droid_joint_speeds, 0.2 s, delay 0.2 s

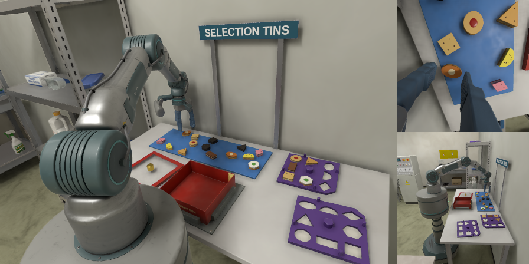R joints -13 67 59 4 58 -38, 718 173 52, -6 5 -100, -74 67 8, 54. Torso joints 231. Base. Camera -234 -356 611, 80 37 -48, 36 -93 -11

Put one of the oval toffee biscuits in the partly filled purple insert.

[0.00, 0.09, -0.02, 0.00, -0.07, -0.03, 0.40, 0.000, 0.000, 0.000, 0.00]
